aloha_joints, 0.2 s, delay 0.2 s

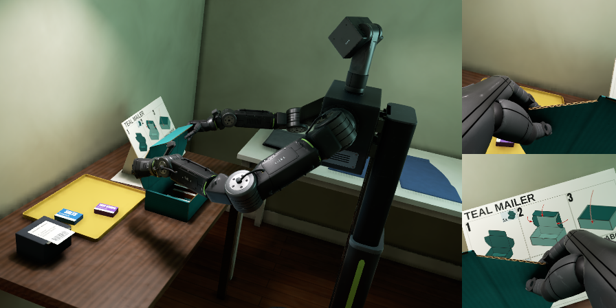R joints 41 36 -46 74 53 -25 64, 687 -181 200, 33 75 -57, 92 -39 2, 0, tips 12 32 104, 17 42 105, 3 44 105, -10 47 102, -24 40 91. L joints 45 37 -52 74 53 -22 70, 688 172 201, 32 -75 -57, -92 -38 -2, 0, tips 13 -34 105, 17 -44 105, 4 -46 106, -10 -49 102, -23 -42 91. Torso joints 820. Base. Camera 31 1442 913, 24 -88 -40, -94 -32 13
[0.783, 0.654, -0.914, 1.288, 0.918, -0.388, 1.213, 0.00, 0.013, -0.034, 0.105, 0.017, -0.044, 0.105, 0.004, -0.046, 0.106, -0.010, -0.049, 0.102, -0.023, -0.042, 0.091, 0.719, 0.630, -0.796, 1.291, 0.926, -0.430, 1.122, 0.00, 0.012, 0.032, 0.104, 0.017, 0.042, 0.105, 0.003, 0.044, 0.105, -0.010, 0.047, 0.102, -0.024, 0.040, 0.091, 0.820, 0.000, 0.000, 0.000]

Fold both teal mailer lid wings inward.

[0.476, 0.478, -0.568, 1.585, 0.093, -0.756, 1.779, 0.00, 0.015, -0.052, 0.097, 0.016, -0.036, 0.101, 0.004, -0.038, 0.102, -0.011, -0.046, 0.101, -0.023, -0.042, 0.091, 0.434, 0.434, -0.478, 1.587, 0.102, -0.762, 1.686, 0.00, 0.015, 0.049, 0.097, 0.017, 0.031, 0.100, 0.003, 0.041, 0.103, -0.011, 0.045, 0.102, -0.024, 0.040, 0.091, 0.819, 0.000, 0.000, 0.000]
